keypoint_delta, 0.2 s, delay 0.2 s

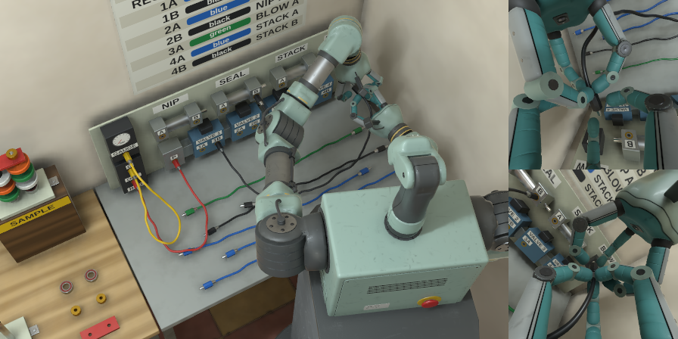R 266 1485 1110, -56 4 83, 75 -40 53, 6, tips 0 -10 132, 10 6 132, -10 6 132. L 260 1486 1128, 24 97 9, -68 23 -69, 41, tips 0 29 132, 24 -14 132, -25 -14 133. Base. Camera 1761, -1 86 51, 100 1 0

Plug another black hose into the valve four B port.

R500516504501500501492503495t500511492i485491487m515491487 L474477474513501508517489513t500501500i500500500m499500500 B500500500
